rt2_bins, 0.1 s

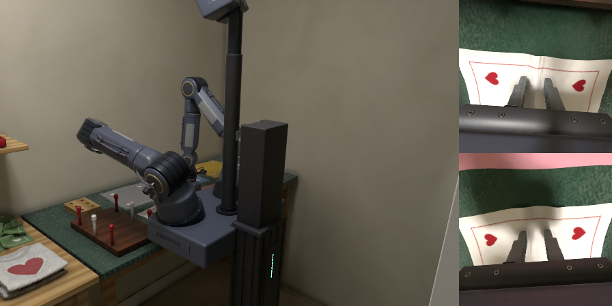R 331 -166 13, 0 0 -100, -100 1 0, 28. L 331 -6 13, 0 0 -100, 100 -1 0, 28. Base. Camera -712 883 680, 59 -76 -27, -78 -62 4

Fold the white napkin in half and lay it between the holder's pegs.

0 128 129 128 128 128 128 203 128 128 128 128 128 128 203 128 128 128
